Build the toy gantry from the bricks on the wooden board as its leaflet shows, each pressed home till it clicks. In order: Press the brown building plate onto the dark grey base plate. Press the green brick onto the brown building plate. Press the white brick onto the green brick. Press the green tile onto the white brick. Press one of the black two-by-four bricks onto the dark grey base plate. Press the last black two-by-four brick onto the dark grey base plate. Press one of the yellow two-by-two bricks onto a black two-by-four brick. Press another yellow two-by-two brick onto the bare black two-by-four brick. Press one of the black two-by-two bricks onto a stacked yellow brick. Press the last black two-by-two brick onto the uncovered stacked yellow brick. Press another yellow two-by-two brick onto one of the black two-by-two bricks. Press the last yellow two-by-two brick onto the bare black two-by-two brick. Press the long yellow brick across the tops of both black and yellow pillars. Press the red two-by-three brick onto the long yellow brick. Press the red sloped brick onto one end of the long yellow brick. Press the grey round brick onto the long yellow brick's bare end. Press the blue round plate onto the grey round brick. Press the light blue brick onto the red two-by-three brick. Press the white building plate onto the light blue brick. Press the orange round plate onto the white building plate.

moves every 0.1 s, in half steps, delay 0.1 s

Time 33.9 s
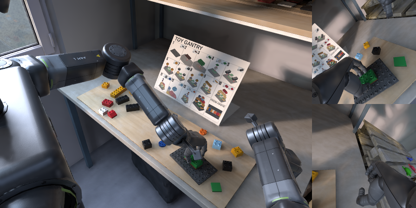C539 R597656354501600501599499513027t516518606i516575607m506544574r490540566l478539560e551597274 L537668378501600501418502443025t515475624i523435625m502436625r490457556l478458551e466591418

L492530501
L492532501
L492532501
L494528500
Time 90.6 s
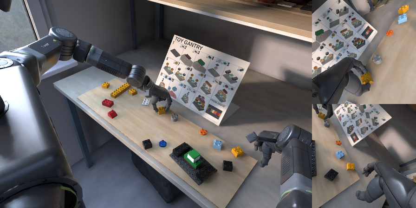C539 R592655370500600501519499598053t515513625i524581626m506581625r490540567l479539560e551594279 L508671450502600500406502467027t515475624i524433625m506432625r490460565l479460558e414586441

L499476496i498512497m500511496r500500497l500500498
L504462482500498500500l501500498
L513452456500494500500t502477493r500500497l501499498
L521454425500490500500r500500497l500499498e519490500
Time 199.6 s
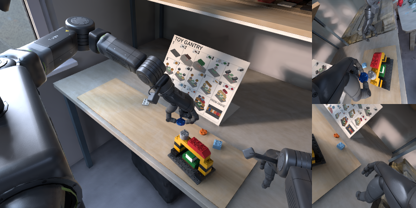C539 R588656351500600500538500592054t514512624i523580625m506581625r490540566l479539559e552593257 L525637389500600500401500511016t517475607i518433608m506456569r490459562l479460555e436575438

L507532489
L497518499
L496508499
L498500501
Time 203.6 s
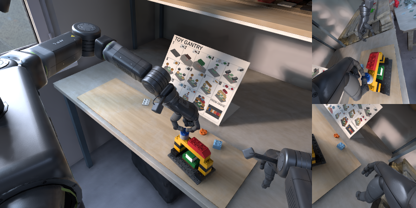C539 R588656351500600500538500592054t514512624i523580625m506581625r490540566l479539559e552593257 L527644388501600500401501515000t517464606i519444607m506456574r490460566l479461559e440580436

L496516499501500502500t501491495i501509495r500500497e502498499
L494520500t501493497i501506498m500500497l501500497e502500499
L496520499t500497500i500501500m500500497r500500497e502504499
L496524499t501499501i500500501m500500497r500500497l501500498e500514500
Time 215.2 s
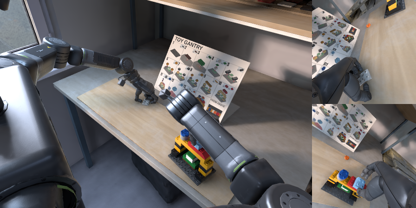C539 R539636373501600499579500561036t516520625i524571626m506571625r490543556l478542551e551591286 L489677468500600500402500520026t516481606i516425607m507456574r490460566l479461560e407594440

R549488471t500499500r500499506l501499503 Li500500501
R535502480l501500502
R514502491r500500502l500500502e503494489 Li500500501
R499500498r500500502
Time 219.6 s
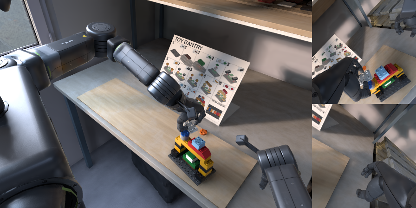C539 R589656347500600500579500561044t516517625i523576626m506576625r490540566l478539559e552593255 L532636383500600500417500444015t517475606i518433608m507456566r490459559l478459554e455577429

L521506455500490500500
L507520483
L498518501
hold
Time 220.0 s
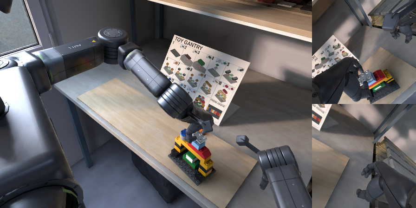C539 R589656346500600500579500561044t516517625i523576626m506576625r490540566l478539559e552593255 L536638375500600500421500439015t517475606i518433608m507456566r490459559l478459554e466578420

L496498501
hold
hold
hold
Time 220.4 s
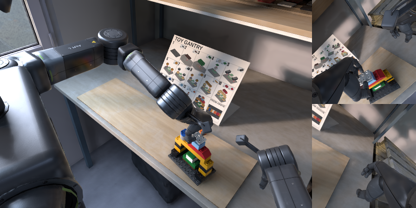C539 R589655346500600500579500561044t516517625i523576626m506576625r490540566l478539559e552593255 L536639375500600500421500439015t517475606i518433608m507456566r490459559l478459554e466579421

hold
R497498503 L497498503
hold
L497498503
hold
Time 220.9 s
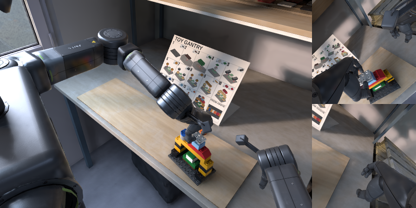C539 R589656347500600500579500561044t516517625i523576626m506576625r490540566l478539559e552593256 L536639375500600500421500439015t517475606i518433608m507456566r490459559l478459554e465579421

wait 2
L496498501492496494500
L494500502486494490500
R496496501 L492504503489496491500
L494506500
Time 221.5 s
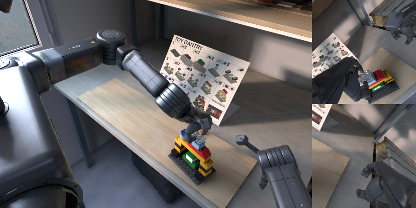C539 R589656347500600500579500561044t516517625i523576626m506576625r490540566l478539559e552593256 L536639376504600495422500437015t517475606i518433608m507456566r490459559l478459554e463580422

L497506499
L499506498
hold
hold
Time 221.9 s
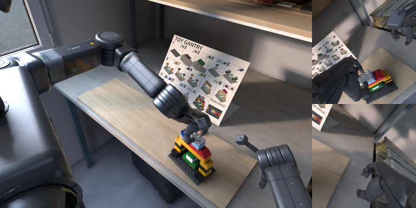C539 R589655347500600500579500561044t516517625i523576626m506576625r490540566l478539559e552593256 L536640375505600493422500437015t517475606i518433608m507456566r490459559l478459554e462582423

hold
Lt499499500i500502499
Lt499500500i500501500
Lt500501500i500499500
Lt500502500i500498500
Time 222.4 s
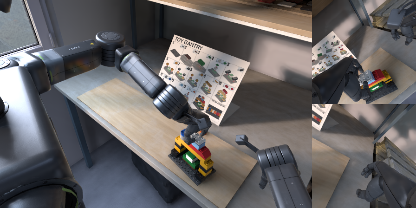C539 R589656347500600500579500561044t516517625i523576626m506576625r490540566l478539559e552593256 L536640375505600493422500437016t517475607i517432608m507456566r490459559l478459554e463582423

L496496501t500503500i500497500
L496490501t500503500i500497500
L498484501i500497500m500500504r500500502l500501502
L498482501i499498500m500500506r500501505l500501504
Lm500500506
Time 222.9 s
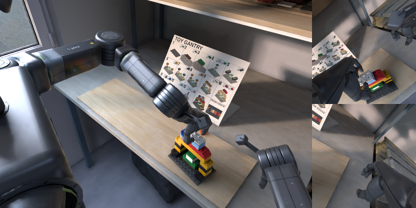C539 R589656347500600500579500561044t516517625i523576626m506576625r490540566l478539559e552593256 L536639375505600493422500437021t517478606i517429608m507456567r490459559l478459554e462581423

Lm500500504r500501504l501501503
Lr500500502l501501502
Lr500500502l501500501
Lm500500501l500500501
L497496499t501494500i501505500
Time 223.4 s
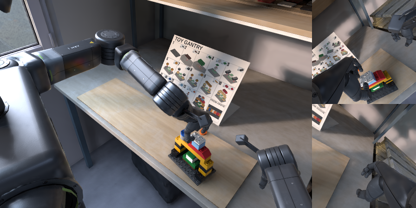C539 R589656347500600500579500561044t516517625i523576626m506576625r490540566l478539559e552593256 L536638375505600493422500437022t517479606i517428608m507456573r490460565l479461559e462581423

L499496498503500501500t501489500i502511500
L499496498505500503500t500489500i501512500
L499498498506500504500t500492500i501510500e510488492
L499498498i500505500
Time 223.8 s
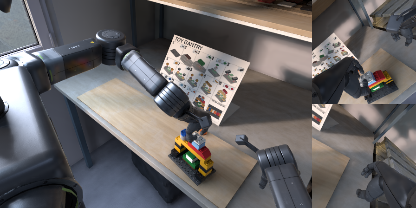C539 R589656347500600500579500561044t516517625i523576626m506576625r490540566l478539559e552593256 L536638375504600496422500437006t517469607i518439608m507456574r490460566l478461559e463580422

L501496496503500503500t500496500i500503500
L501498496506500504500t500504499i500502499
L501498497506500504500t500501498i501506498m500500498r500500498l501500499
L500500500t500499500i500501500m499500500r500500501l501500500
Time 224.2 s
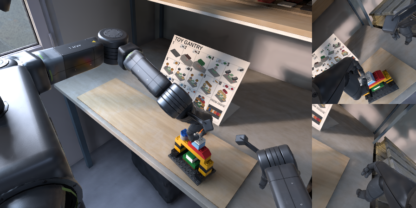C539 R589656347500600500579500561044t516517625i523576626m506576625r490540566l478539559e552593256 L537638374501600499422500437002t517467606i518443607m507456574r490460566l478461559e466579420

L497504499503500501500i500499501r500500501
L496508499t500499501i499498501m500500501r500500501
L496510499t501497498i501504498m500500499r500500498l500500499
L496510501t500498500i500499501m500500501r500499500l500500501
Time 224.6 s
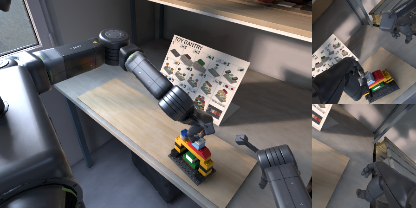C539 R589656347500600500579500561044t516517625i523576626m506576625r490540566l478539559e552593256 L537639374500600500422500437000t517465606i519444607m506456574r490460566l479461559e467579419

L496512501m500500501r500500501
L496514501i499496502m500500501r500500501l500500501
L496516501
L496520501t500501502i499496502
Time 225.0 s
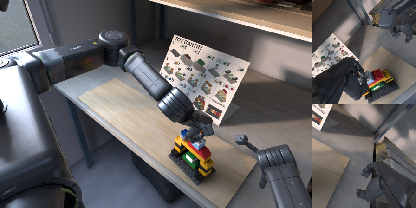C539 R589655347500600500579500561044t516517625i523576626m506576625r490540566l478539559e552593256 L537640374500600500422501437000t518462605i519445607m506457574r490460566l479461560e467580419

L496522501t500502503
L496528501i499496503
L499500503t501501501i500500501
L499498503499500503500t501497500i501503500m500500497r500500497l501500498
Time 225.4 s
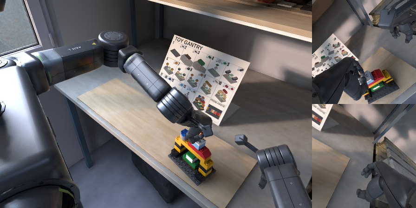C539 R589655347500600500579500561044t516517625i523576626m506576625r490540566l478539559e552593256 L536640374501600500422501437000t518461605i519443606m506457574r490460566l478461560e467580419

Lt501494497i501506497
Li501506497m500500497r500500497l501500497
Lt500495498m500500497r500500497l501500497
L495498497m500500497r500500497
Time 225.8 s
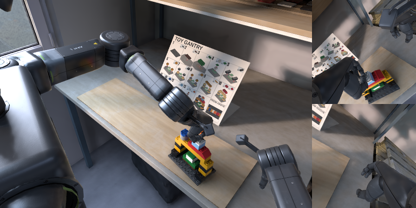C539 R589656347500600500579500561044t516517625i523576626m506576625r490540566l478539559e552593256 L537640375500600500422500437000t518458604i519447605m506456571r490460563l479461557e467580419

L496492499t500498499i500502499l500500499
L496482499t500507503i499493502m500500501r500500501l500500501
L500472513t498518503i497482503m500501503r500499503l500500503
L510470537500502500500t497520503i497479502m500500505r500500504
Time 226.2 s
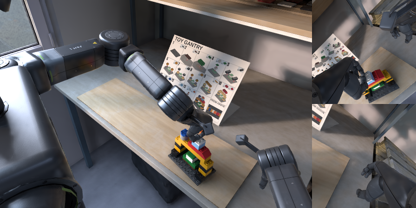C539 R589655347500600500579500561044t516517625i523576626m506576625r490540566l478539559e552593256 L537638374500600500422500437000t518461605i519444606m506457570r490460562l479461556e467580419

L522482564500504500500t499516500m500500503r500499503l500500503
L529502587500508500500t500509500m500499502r500500502e464496531
L532520597499510498500t501504499e463506529
L534530601499510498500m500500501e470512523
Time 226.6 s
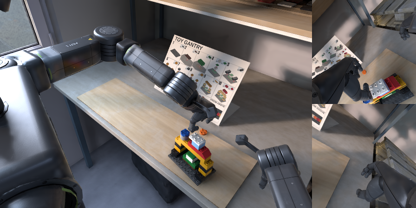C539 R589655347500600500579500561044t516517625i523576626m506576625r490540566l478539559e552593256 L542636388500600500420500440025t516481607i516425608m506456574r490460566l479461560e462578424

L534540594500510500500e476518516
L532550589500510500500
L528564577499512498500
L522578564499510498500
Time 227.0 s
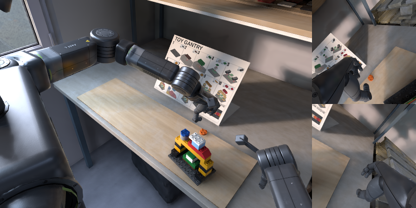C539 R589656347500600500579500561044t516517625i523576626m506576625r490540566l478539559e552593256 L549645407499600500416499446026t517481606i516425608m506457574r490460566l479461560e457581427

L515588550501508497500t499500500
L509592533501506497500e508546485
L504580518502504499500
L502558506500502500500
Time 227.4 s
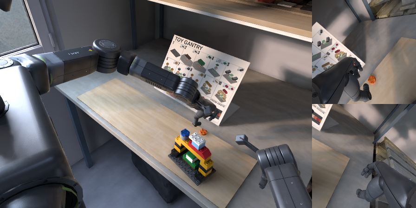C539 R589655347500600500579500561044t516517625i523576626m506576625r490540566l478539559e552593256 L552663416500600500413500451025t516481606i516425608m506457574r490460566l479461560e457590426

L500534500
L497514499
hold
hold
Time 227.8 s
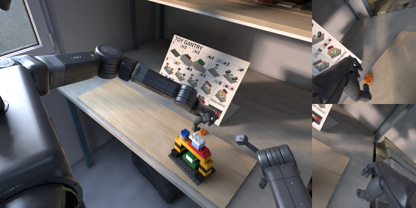C539 R589656347500600500579500561044t516517625i523576626m506576625r490540566l478539559e552593256 L552670417500600500413500452025t516481606i516425608m506457574r490460566l479461560e458595424

hold
L500514500
L501528502
L500534500
L499524503
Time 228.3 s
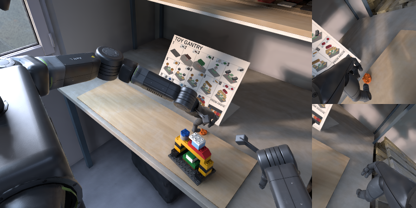C539 R589655347500600500579500561044t516517625i523576626m506576625r490540566l478539559e552593256 L552673417500600500412499452025t516481606i516425608m506457574r490460566l479461560e458597423

L498516501
L498510501
hold
hold
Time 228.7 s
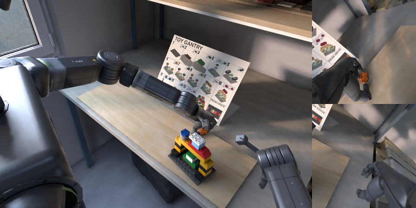C539 R589655347500600500579500561044t516517625i523576626m506576625r490540566l478539559e552593256 L553677417500600500412500452025t516481606i516425608m506457574r490460566l479461560e459599421

hold
L497500499
L497504499
L497506499
L498498501t501500501
hold
L498498501
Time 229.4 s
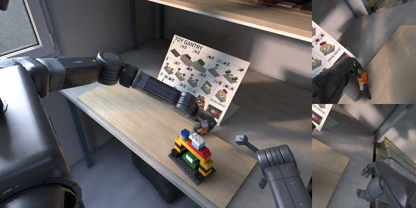C539 R589655347500600500579500561044t516517625i523576626m506576625r490540566l478539559e552593256 L553677417500600500413500452025t515481606i516425608m506457574r490460566l479461560e459599421

Lt501501500
hold
hold
Lt501498500i500503500
Lt501496500i501505500
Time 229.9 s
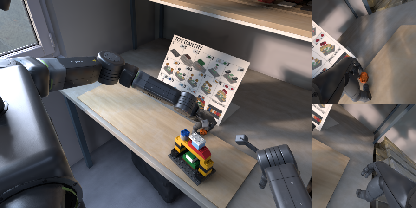C539 R589656347500600500579500561044t516517625i523576626m506576625r490540566l478539559e552593256 L553677417500600500413500452026t516481606i516425608m506457574r490460566l479461560e459599421

Lt501496500i501505500
Li500501500
Lt500498500
hold
Lt500497500
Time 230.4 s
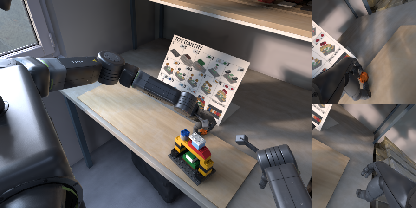C539 R589656347500600500579500561044t516517625i523576626m506576625r490540566l478539559e552593256 L553677417500600500413500451020t517477606i516427608m506457574r490460566l479461560e459599421

Lt500497500
hold
Lt500498500
hold
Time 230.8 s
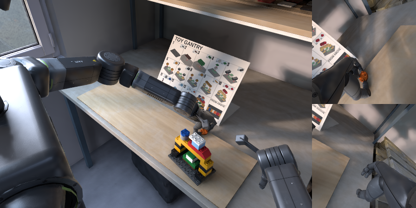C539 R589655347500600500579500561044t516517625i523576626m506576625r490540566l478539559e552593256 L553677417500600500413500451017t517474606i516427608m506457574r490460566l479461560e459599421

Lt500498500
hold
Lt500502500i500502499
Lt500501500i500503499m500500497r500500498l500499498
Lr500500497l501500497
Lm500500497
Lm500500497r500500497l500500498
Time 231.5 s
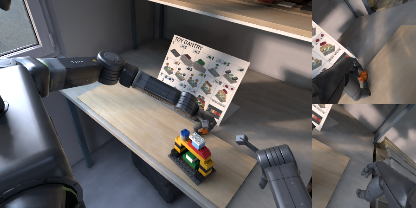C539 R589656347500600500579500561044t516517625i523576626m506576625r490540566l478539559e552593256 L553677417500600500413500451017t517474606i516427608m506457572r490460564l479461558e459599421

Lr500499498
Ll500499499
L496494499
L496486499
L495472497l500500499
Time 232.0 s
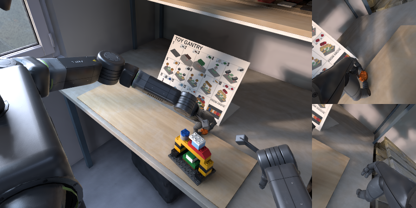C539 R589656347500600500579500561044t516517625i523576626m506576625r490540566l478539559e552593256 L553677417500600500413499452018t517474606i516427608m506457569r490459561l479460556e459599421

L496456495
L494446489499502498500t500499500i500502500m500500499
L494462489i500503500m500500505r500501505l500501504
L496482495500502500500t501497500i501504500
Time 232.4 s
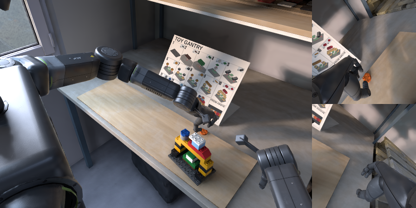C539 R589655347500600500579500561044t516517625i523576626m506576625r490540566l478539559e552593256 L552668415500600500412500452015t517474606i517431607m506457570r490459562l479460556e457595424

Li501504500
Lt500497500i500504500
Lt500498500i500504500
Lt500498500i500504500
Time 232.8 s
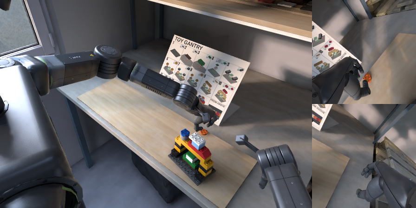C539 R589656347500600500579500561044t516517625i523576626m506576625r490540566l478539559e552593256 L552668415500600500412500453010t517471606i518435607m506457574r490460566l478461559e457595424

Lt500498500i500504500
Lt500497500i500504500
Lt500497500i500504500
Lt500497500i500505500
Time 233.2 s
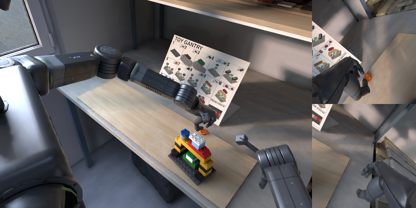C539 R589655347500600500579500561044t516517625i523576626m506576625r490540566l478539559e552593256 L552668415500600500412500453005t517468606i518440608m506457574r490460566l478461559e457595424

Lt500497500i500505500
Lt500497500i500505500
Lt500497500i501505500
Lt500497500i501505500
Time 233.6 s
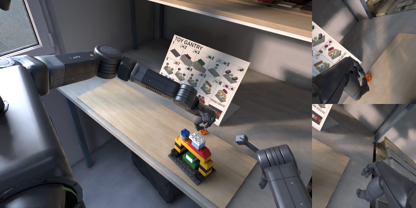C539 R589655347500600500579500561044t516517625i523576626m506576625r490540566l478539559e552593256 L552668415500600500412500453000t517464607i519446608m506457574r490460566l478461559e457595424

Lt500497500
L499498503t500504500i499491500
L502498506500502500500t500510501i498485500
L505500509t499515500i497481499
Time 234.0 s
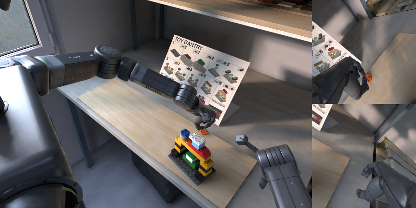C539 R589655347500600500579500561044t516517625i523576626m506576625r490540566l478539559e552593256 L552668416500600500412500453003t517466607i519441608m506457574r490460566l478461559e457595424

L503506509500502500500t499513499i498484499
L502510506500502500500t499510501i499490500
Lt499506500
Lt500503500
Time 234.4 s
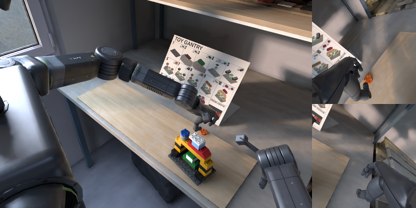C539 R589656347500600500579500561044t516517625i523576626m506576625r490540566l478539559e552593256 L553670417500600500411499454024t516480607i517425607m506457574r490460566l478461559e458596424

hold
hold
L496512501
L496528501
L498534501
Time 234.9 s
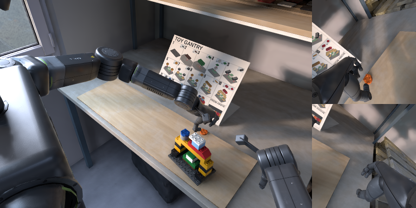C539 R589655347500600500579500561044t516517625i523576626m506576625r490540566l478539559e552593256 L553672417500600500411500454026t517481607i517425608m506457574r490460566l478461559e458596423

L498526501
L498516501
L497510499
hold
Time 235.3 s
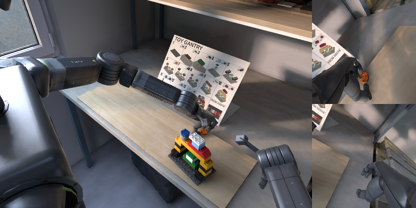C539 R589656347500600500579500561044t516517625i523576626m506576625r490540566l478539559e552593256 L553677417500600500411500454026t517481607i517425608m506457574r490460566l478461559e458600421

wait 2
L498500501
L498502501
L496506501
L498498501
hold
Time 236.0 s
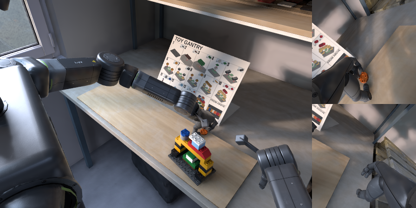C539 R589655347500600500579500561044t516517625i523576626m506576625r490540566l478539559e552593256 L553677417500600500411500454026t516481606i517425608m506457574r490460566l478461559e459600421

L498498501
hold
hold
hold
Lt500495500i500505500
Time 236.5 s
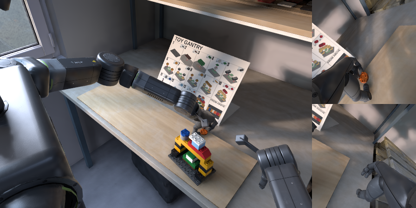C539 R589656347500600500579500561044t516517625i523576626m506576625r490540566l478539559e552593256 L553677417500600500411500454026t516481606i517425608m506457574r490460566l478461559e459600421

hold
Li500505500
Li500501500
hold
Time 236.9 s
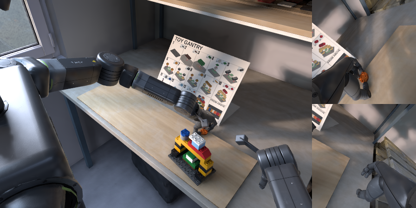C539 R589656347500600500579500561044t516517625i523576626m506576625r490540566l478539559e552593256 L553677417500600500411500454019t516477606i517429608m506457574r490460566l478461559e458600421

Lt501498500
Lt501497500
Lt501497500
Lt500497500
hold
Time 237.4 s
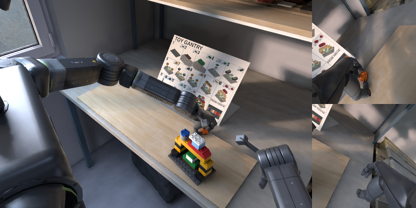C539 R589655347500600500579500561044t516517625i523576626m506576625r490540566l478539559e552593256 L553677417500600500411500454017t517474606i517428608m506457574r490460566l478461559e458600421

Lt500498500
Lt500498500
Lt500501500i500502499
Li501503499m500500498r500500498l501500499
Lm500500497r500500497l501499498
Lt500500499m500500497l501500497
Lm500500497r500500497l500500498
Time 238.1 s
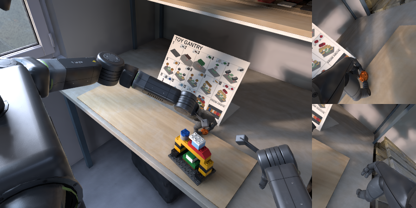C539 R589656347500600500579500561044t516517625i523576626m506576625r490540566l478539559e552593256 L553677417500600500411500454016t517474606i517429608m506456572r491460564l479460558e459600421

Ll500500498
Li500503499m500500498r499499498l500499499
hold
L497490499
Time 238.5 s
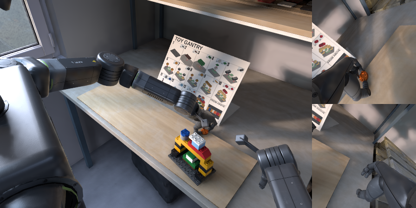C539 R589656347500600500579500561044t516517625i523576626m506576625r490540566l478539559e552593256 L553677417500600500411500454016t517474605i517429608m506456569r490459562l479460555e458600421

L496480499
L497466497501502497500
L494454494t500499500
L491442484500504500500t500498500
